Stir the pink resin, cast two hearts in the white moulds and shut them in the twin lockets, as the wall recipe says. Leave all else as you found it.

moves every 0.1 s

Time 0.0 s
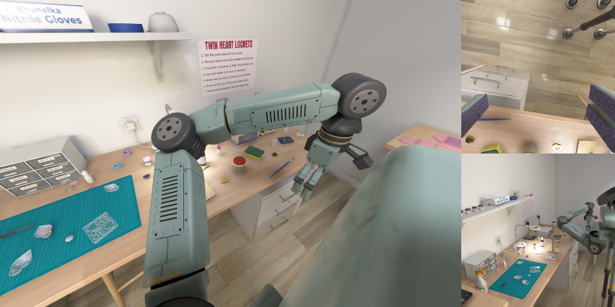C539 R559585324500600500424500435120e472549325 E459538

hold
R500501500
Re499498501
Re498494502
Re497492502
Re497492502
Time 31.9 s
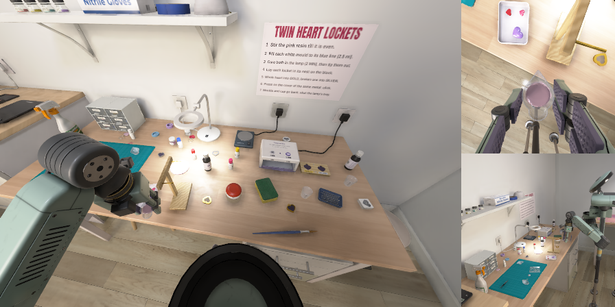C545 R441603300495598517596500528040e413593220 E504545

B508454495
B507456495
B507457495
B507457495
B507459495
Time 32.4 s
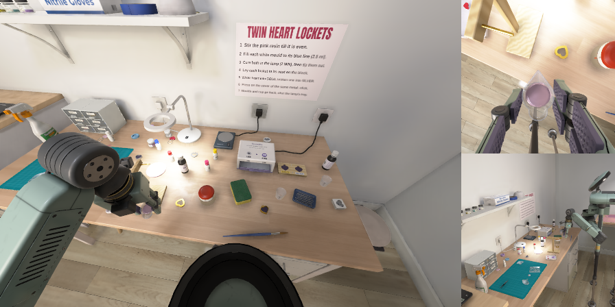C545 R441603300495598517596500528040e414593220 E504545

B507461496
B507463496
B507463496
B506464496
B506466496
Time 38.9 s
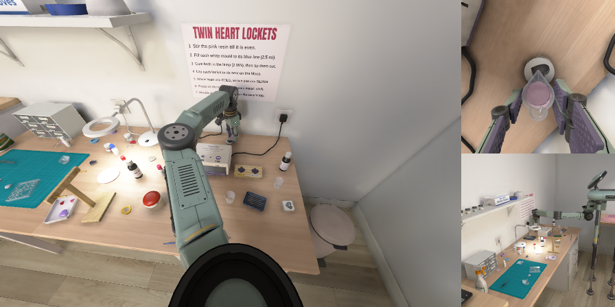C545 R505633417514599507457500590040e465571330 E504545

R497500499506500486500
R498500499506500488500
R498500499505500490500
R498500499504500492500
R499500499503500493500
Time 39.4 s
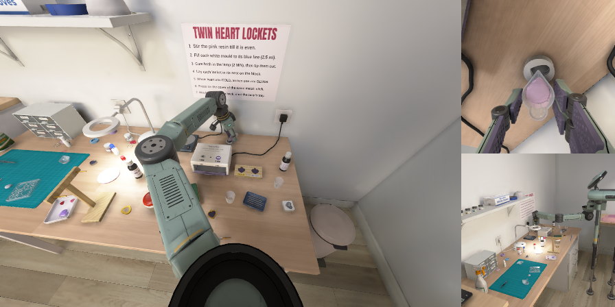C545 R504633416532593516457499590040e452576323 E504545

R499500499502500494500
R499499500502500495500
R499500500502500497500
R499500500501500498500
hold
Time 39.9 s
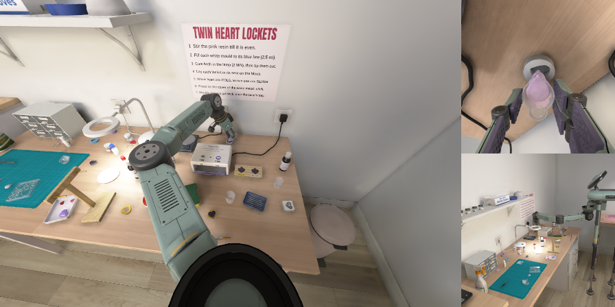C545 R504633416539590519457500590040e448579321 E504545

R500500500500500499500
hold
hold
R499499500501500500500
hold
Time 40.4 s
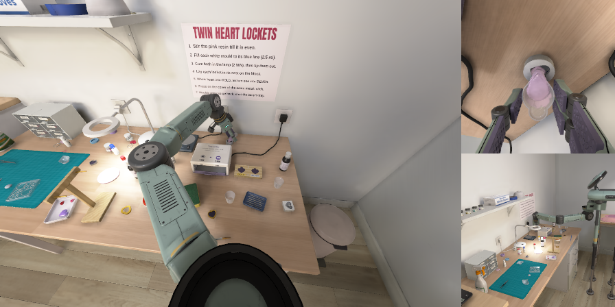C545 R504633416539590519457499590040e448580320 E504545

R500500500
hold
hold
hold
hold
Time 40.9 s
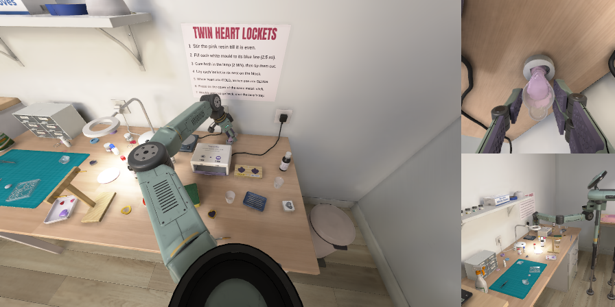C545 R504633416539590519457499590040e447580320 E504545

hold
hold
R499500500500500499500
R500500500499500500500
R500500500498500504500
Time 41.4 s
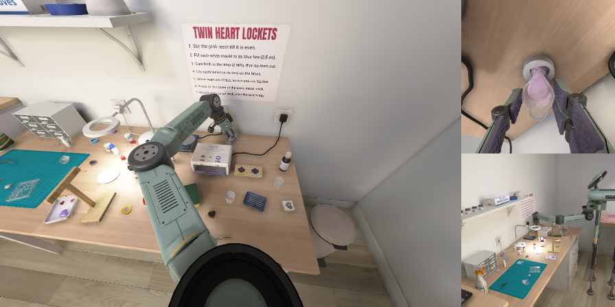C545 R504633416539590518457500590040e448580320 E504545

R502500500496500509500
R502500500495500511500
R502501501495500511500
R501500501495500509500
R500500500496500507500
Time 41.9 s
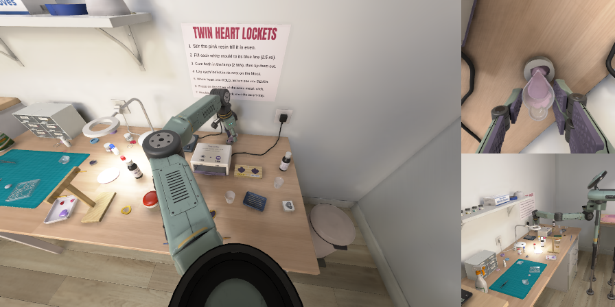C545 R505633417523597511457500590040e456574326 E504545

R500500500497500506500
R500500500498500505500
R501500500498500505500
R500500500498500505500
R500500500498500504500
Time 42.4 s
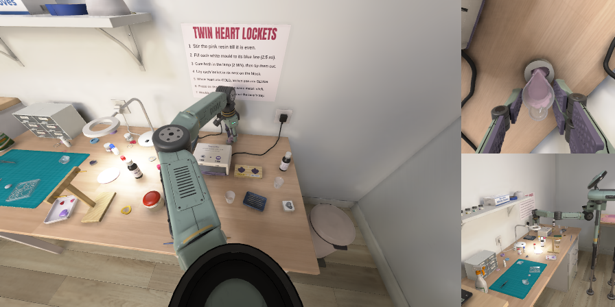C545 R505633416514599507457500590040e462571329 E504545

R500500500498500504500
R500500500498500504500
R501500500498500504500
R500500500498500504500
R500500500498500504500
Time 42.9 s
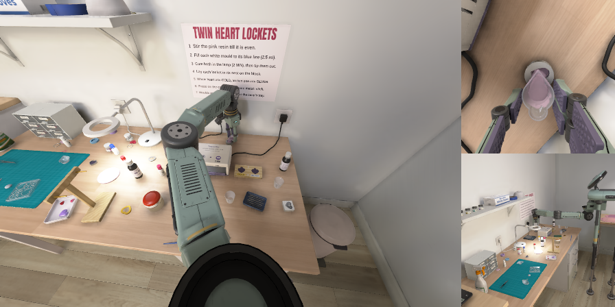C545 R505633417507600503457500590040e467570331 E504545

R500500500499500503500
hold
hold
hold
hold
